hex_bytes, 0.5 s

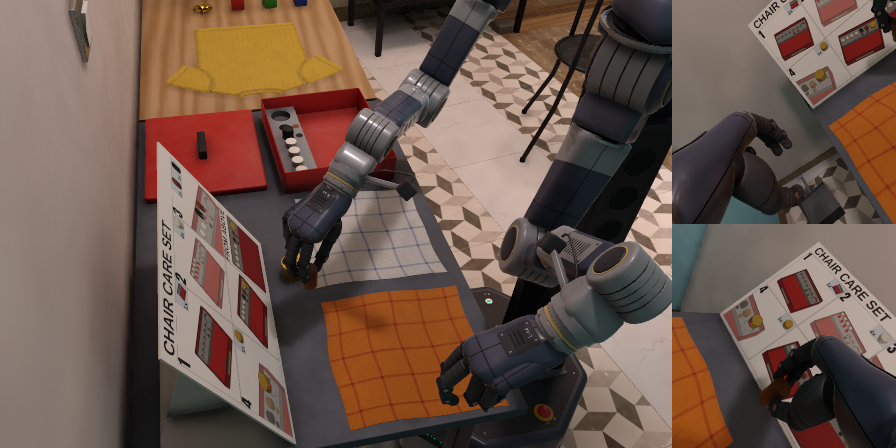R -22 735 674, -15 97 -17, -66 -23 -72, 18, tips 15 29 124, 24 64 126, 6 61 125, -10 40 59, -21 40 54. L 194 682 425, -10 99 -2, 97 11 20, 46, tips 15 -16 125, 24 -77 126, 7 -77 125, -10 -40 66, -21 -39 60. Base. Camera 1633, 2 69 73, 100 -3 0

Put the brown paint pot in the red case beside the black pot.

3464487268017A19A7F7380080080080080080080080080080180A7EE7FB80F7E3800800800800800800854800800800800800800800800800800800800800800800800800800
